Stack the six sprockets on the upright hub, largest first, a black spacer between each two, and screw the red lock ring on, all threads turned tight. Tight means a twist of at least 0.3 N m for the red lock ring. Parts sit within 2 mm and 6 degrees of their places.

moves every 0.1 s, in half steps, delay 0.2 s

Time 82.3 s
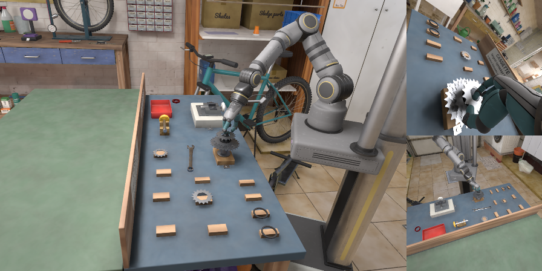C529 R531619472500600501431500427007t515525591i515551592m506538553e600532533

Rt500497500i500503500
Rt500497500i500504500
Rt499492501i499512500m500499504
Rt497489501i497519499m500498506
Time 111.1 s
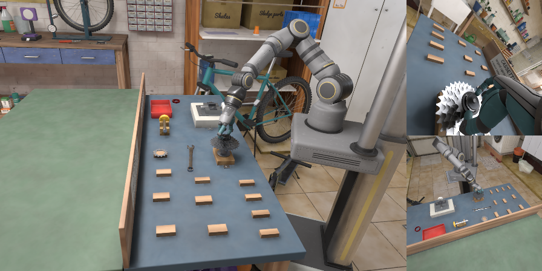C529 R526621468500600500440500420022t514516591i514563592m506538553e593538535

hold
Rt501507498i500493497
R499498502t500502499i500497499
R499494502t500499500i500501500
R499482502i501502500
R496470501500502500500t500498500i500503500
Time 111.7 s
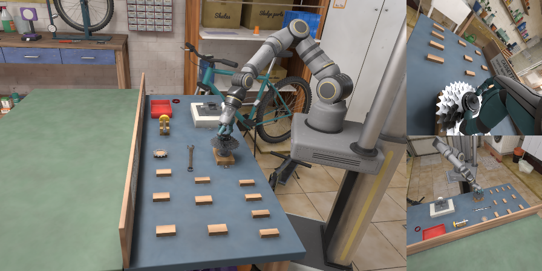C529 R526621468500600500440500420022t514515591i514563592m506538553e593538535

R477460501500504500500t500498500m500499503e502498501
R451458502500510500500m500500505e488504492
R418472503500516500500m500500505e465516479
R391490503500524500500m500500505e446526465
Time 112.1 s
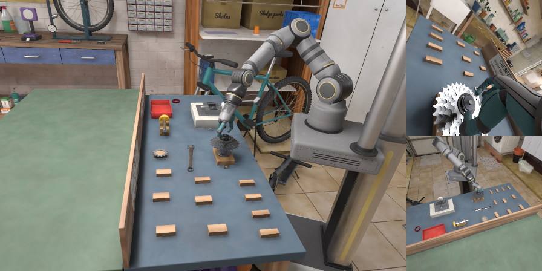C529 R525617468500600500439500421025t514514591i514566592m506537555e593537535

R374510504500528500500m500499504
R367522504500532500500m500499504
R367532506502534501500
R369540505501536502500
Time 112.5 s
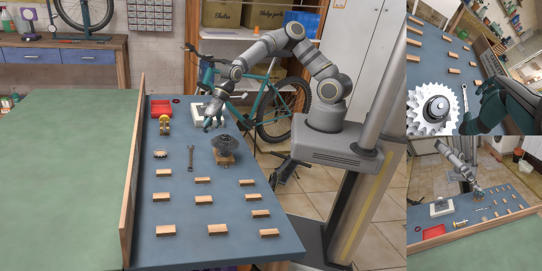C529 R509616468501600500430500428025t514513591i514566592m506537561e584542529

R371550505501536502500
R375558505501534502500
R386568504501530502500
R403572502501526502500
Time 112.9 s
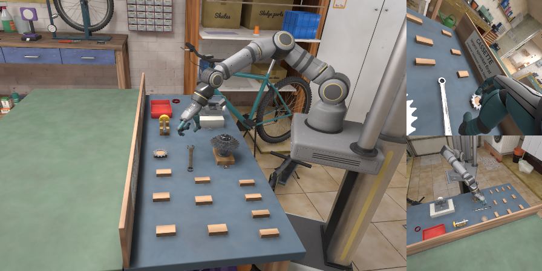C529 R488622469501600500418501442025t514513591i514566592m506536562e573552519

R430568502501520502500
R455558503
R476538503
R491520503499504502500
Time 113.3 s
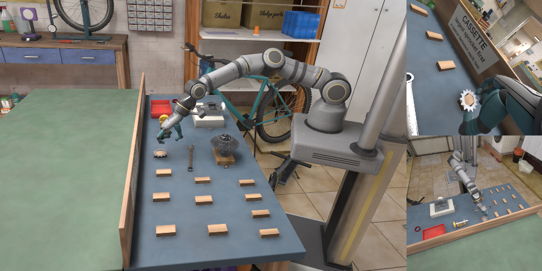C529 R474632469501600500412501453025t514513591i514566592m506536563e566566509

hold
hold
hold
hold
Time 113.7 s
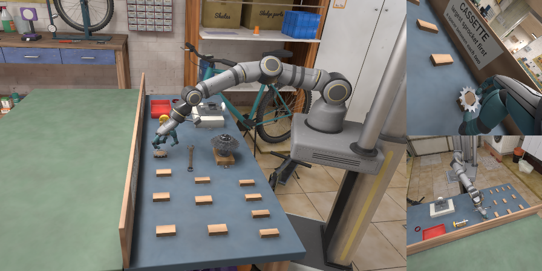C529 R472636469500600500410500455025t514513591i514566592m506536563e566568508

R500502500t500505500i500494500
R500508500t501511500i501489500
R500512500t500502499i500498499
R499512502t500498500i500499500
R501512502t500501500i500496500
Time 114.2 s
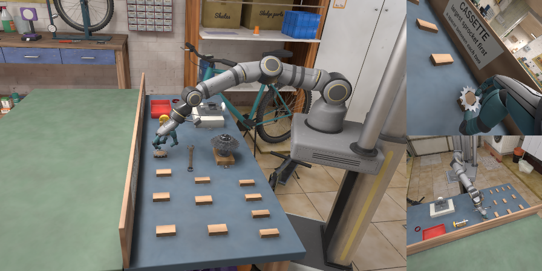C529 R472637469500600500410500456016t514519591i514559592m506536563e566569508

R501512502i500499500
R502510501t500503499i501495498m500500499
R502510501t500501500i500498500m499500500
R500508500t500503500
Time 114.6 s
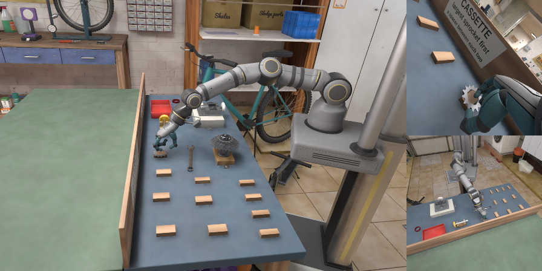C529 R472639469500600500410500456015t514520591i514558592m506536562e565570508

R501508502t500500499
R499506502t501504498i501496498m500500499
R501504502t500501500i500499500m501500500
Rt500502500i500497499m501500500
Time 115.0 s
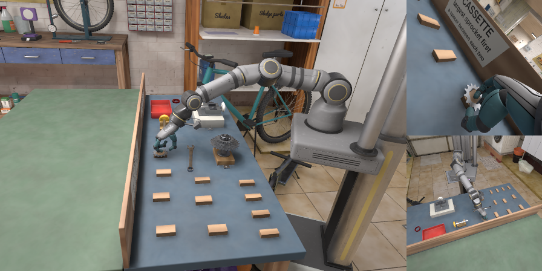C529 R472640469500600500410500456012t514521590i514556592m505536562e565571507

Rt500500501i500501501
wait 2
Rt500505500i500496501
R500502500
Ri500495500
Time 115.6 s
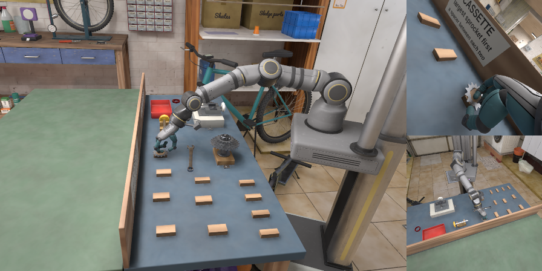C529 R472641469500600500410500456008t514524590i515553591m506536562e565571508

Ri500495500
Rt500502500i500495500
Ri500496500
Rt500499499i500499499
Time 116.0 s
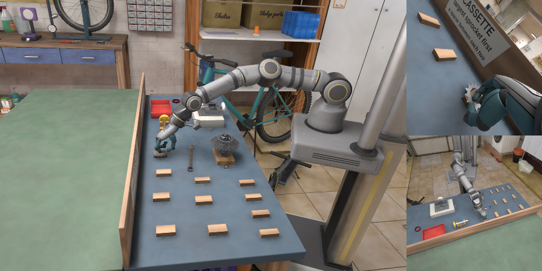C529 R472641469500600500410500456001t514528591i515547592m506536562e565571507

Rt501503498i501496498m500500499
Rt501507496i501493496m500500497
Rt501508496
Rt501510496i502491496m500500497
Rm500500497
hold
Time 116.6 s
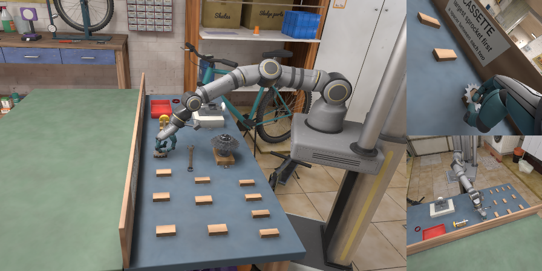C529 R472641469500600500410500456001t514528590i516547591m506536559e565571507

Ri500491495m500500497
hold
hold
R502488501t502510495m500500498
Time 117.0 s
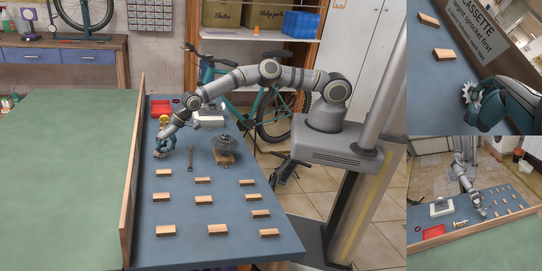C529 R472641469500600500410500456001t514528591i519547592m506536556e565571507

R506472502500498500500
R522446502500494500500
R543426502500488500500m500501499
R572414505500484500500e540404562
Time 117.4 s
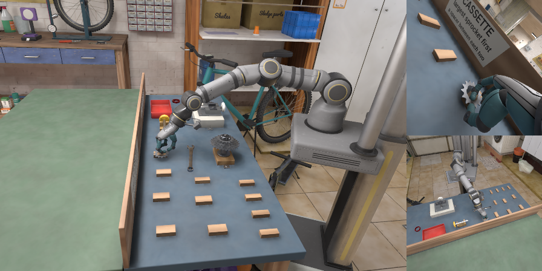C529 R472639469500600500411500455001t514528591i520547592m506536554e566568508

R596412506500478500500
R615418505500474500500t503509495i498490493
R628428505500470500500
R636440505501470498500
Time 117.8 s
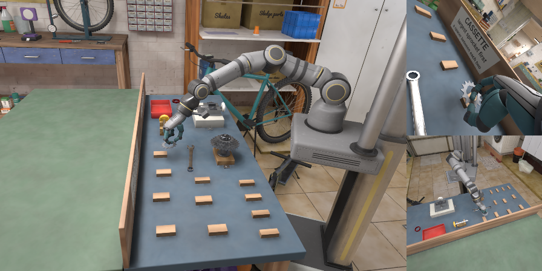C529 R483626469499600500415499448001t515528591i520547592m506537553e573553518

R640448506501468498500i502492495
R644458506501470498500
R644466506501470498500
R640480506501474498500
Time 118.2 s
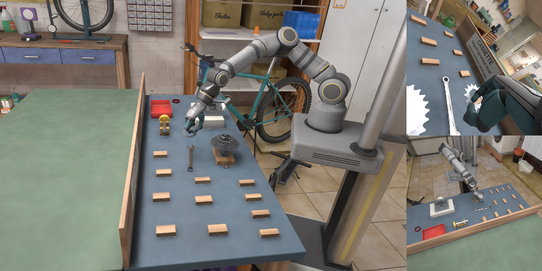C529 R503617470499600500424499435001t515528590i516547592m506537553e586540528

R628492505499476498500
R599508505499482498500t502509496i501491494
R566518503
R535518502
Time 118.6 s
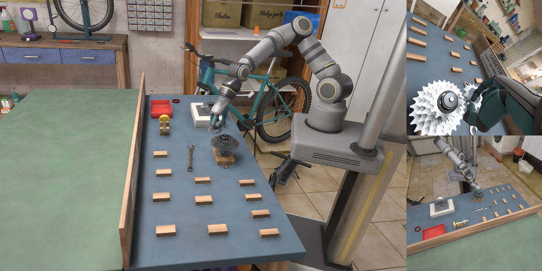C529 R524614471499600500433500425001t516528590i517547592m506537553e598533534

Ri497490493
Rt502509496i495491493
Rt502505498i497494496m500501499
Ri500495497
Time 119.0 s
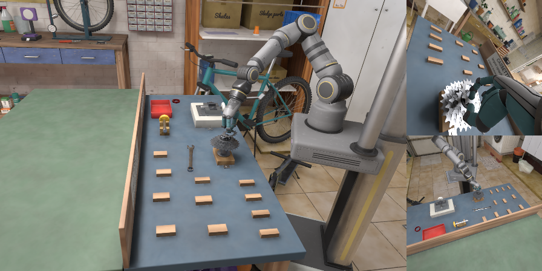C529 R530616471500600500436500423001t516528591i517547592m506537553e600533536

R500500500
Rt501506497
R498504501501508504500
R498508501504516507500
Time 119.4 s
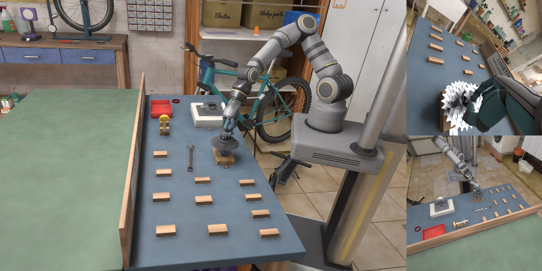C529 R530617471500600500436500423002t516527591i516546592m506538552e600533536

R498510501503520509500
R498510501503518509500
R498508501
R499508502
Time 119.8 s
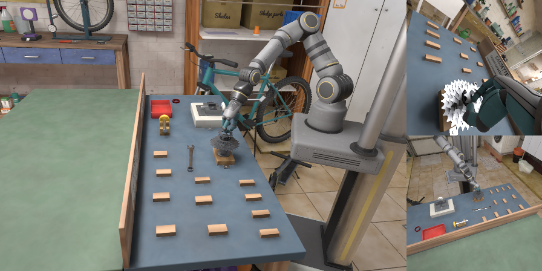C529 R529618471497600501431499428002t516527591i516546592m506538552e601528529

R499504502
hold
hold
R500500500500492500500
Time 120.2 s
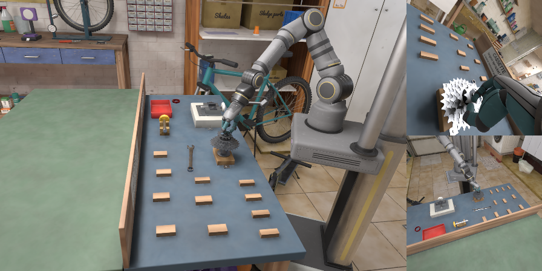C529 R529619472495600502428498430002t516527591i516546592m506538552e601527527

R500500500500484500500
R502500501500478500500
R502500501500476500500e488542553
R500500500500482500500t500507497
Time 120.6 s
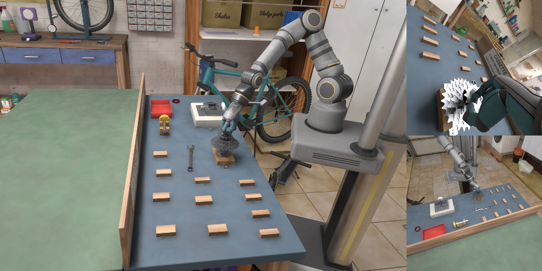C529 R529619471494600502433498426002t516527591i516546592m506538552e600529530

hold
hold
R500500500500498500500
hold
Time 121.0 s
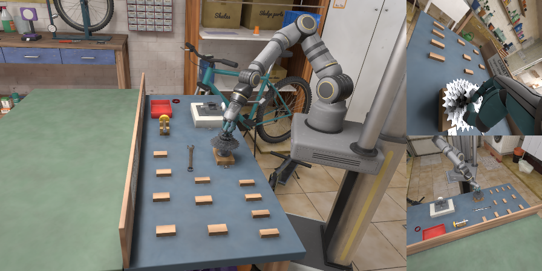C529 R529619471494600501438498421002t516528591i516546592m506538552e599534535

Ri501494496
hold
hold
Rt500508496
R502500501
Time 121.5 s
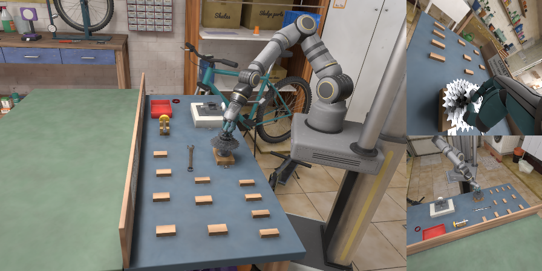C529 R529619471494600501439498421002t516527591i516546591m506538552e599534535

Ri501493496
hold
Rt501509496
hold
hold
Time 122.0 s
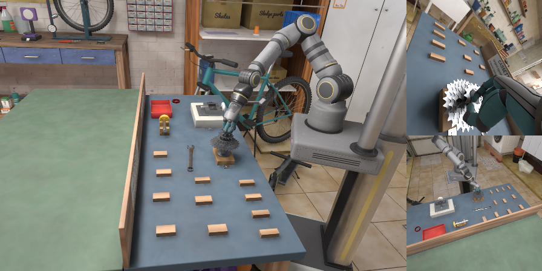C529 R530619471494600501439498421002t515527591i516546591m506538552e599534535

Rt500505498i501496498
Rt500499500i500499500
Ri500501500
Rt500498500i500502500
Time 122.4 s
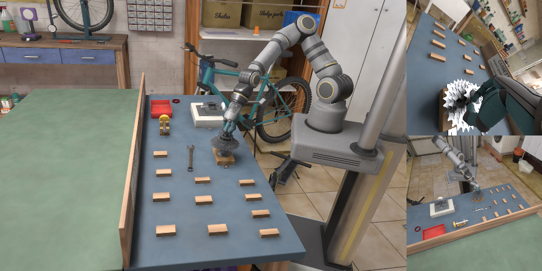C529 R530619471494600501439498421002t516528591i516546592m506538552e599534535

Rt500497500i500503500
Rt500496500i499504500
Rt499492501i498512500m500499504
Rt498489500i497519499m500499505
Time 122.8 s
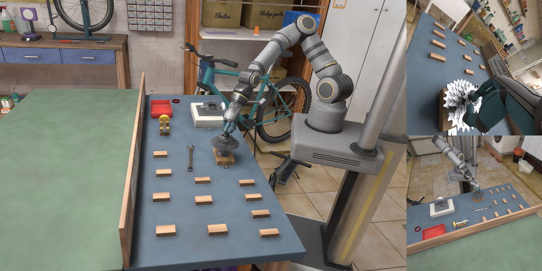C529 R530619471494600501439498421005t515525591i516548591m506538552e599534535

Rt497486500i497525498
Rt498491499i497524498m499500505
Ri498517498m499500505
Ri500501501
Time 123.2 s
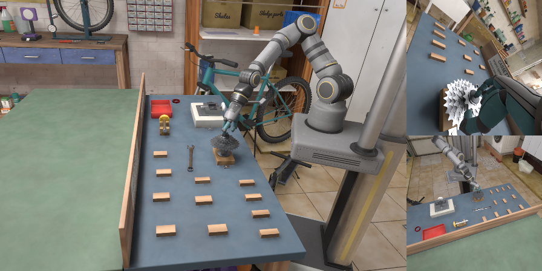C529 R530619471494600501439497421027t513513591i513568590m506537557e599534535

Ri500493503m500500503
R499496502i501491503
R499494502
R499490502
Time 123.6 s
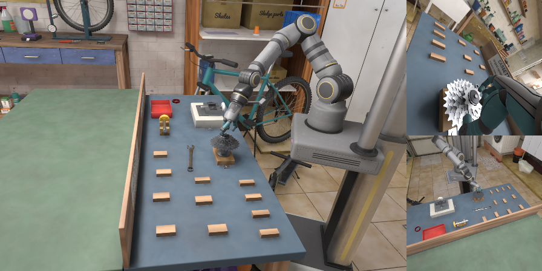C529 R530619471494600501439498421032t513510591i512572591m505537562e599534535

R500482500i500499500
R500468500
R500458500
R499452502
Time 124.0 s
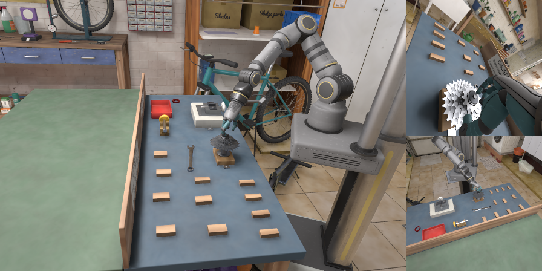C529 R530618471494600502439498421030t513510591i513569591m505537562e600533536

R499458502
hold
hold
hold
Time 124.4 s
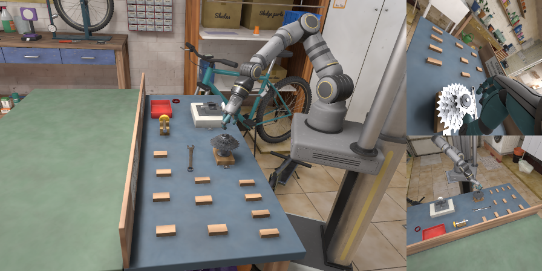C529 R530611471494600501439498421030t513510591i513569591m505537562e603532537

hold
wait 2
B500499500
B504492500
R499498502 B510478500
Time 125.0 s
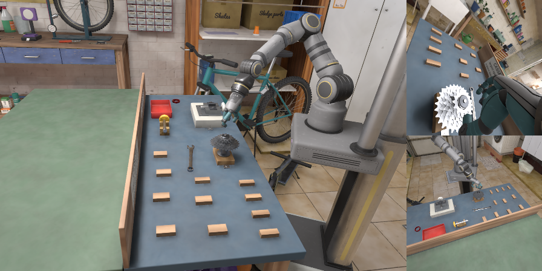C529 R530610471494600501439498421030t513510591i513569591m505537562e603532537

B516463499
B520454499
B521452499
B519458499
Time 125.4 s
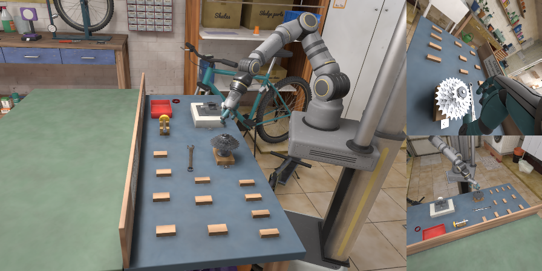C529 R528610483494600502439498421030t513510591i513569591m505537562e602532551

B514469499
B507484500
hold
hold
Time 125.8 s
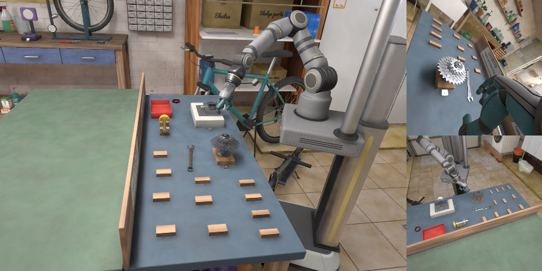C529 R526610501494600501438497421030t513510591i513569591m505537562e600532566

B500500500
B501497500
B502496500
B502495500
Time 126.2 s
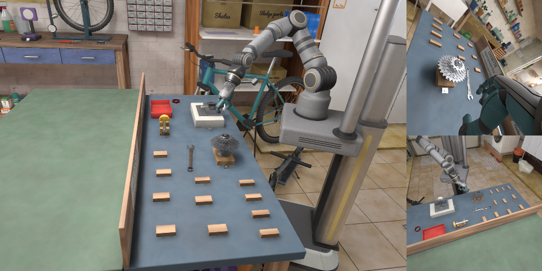C529 R526610500494600502439498421030t513510591i513569591m505537562e600532566

B503494500
B503494500
B503493500
B503493500
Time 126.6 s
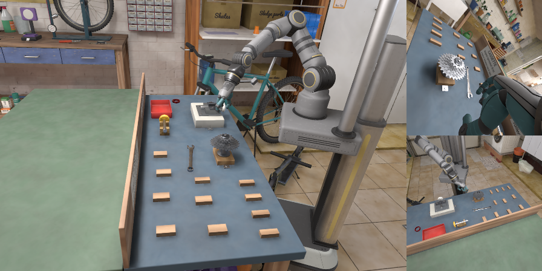C529 R526610503494600502439498421030t513510591i513569591m505537562e599532569

B504492500
B504491500
B504491499
B504491499
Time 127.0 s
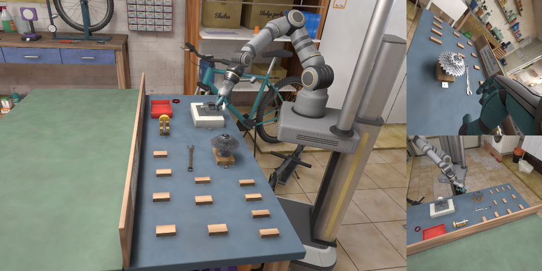C529 R525610506494600502439498421030t513510591i513569591m505537562e599532572

B504490500
B504490500
B505490500
B505490500
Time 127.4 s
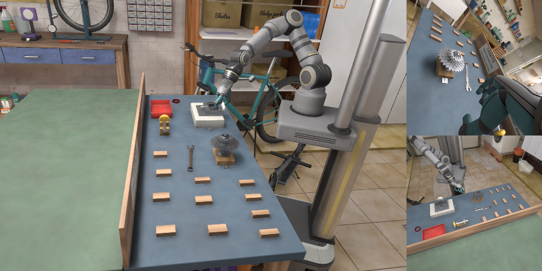C529 R525610511494600502438498421030t513510591i513569591m505537562e598532576

B505489500
B504489500
B504490500
B504490500
